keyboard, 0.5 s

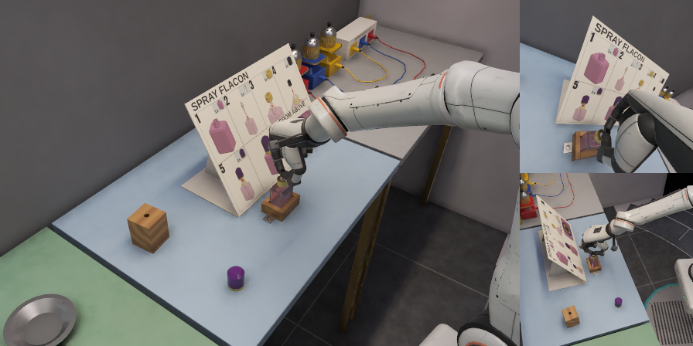R 75 699 853, -1 100 4, -38 -4 92, 0, tips 24 51 153, 26 80 156, 9 64 89, -15 61 80, -31 60 72. Camera 800, 2 63 78, 100 -2 0

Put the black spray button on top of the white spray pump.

> r1 z3 thumb -3 -19 8 index -3 19 9
